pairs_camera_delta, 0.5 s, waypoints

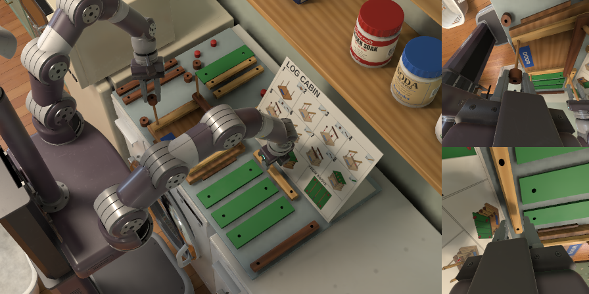R 155 44 1846, -7 38 92, -82 50 -27, 35. L -209 -153 1829, 6 82 57, 100 -9 2, 29. Base. Camera 1694, -3 -51 -86

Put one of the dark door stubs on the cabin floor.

R: position x=+0 y=+0 z=+0 rotation rx=-0.1 ry=-0.2 rz=-0.2 | L: position x=+1 y=+28 z=+48 rotation rx=+0.1 ry=+0.0 rz=+0.0 grip=-29 | base forward=+0 left=+0 turn_left=+0.0
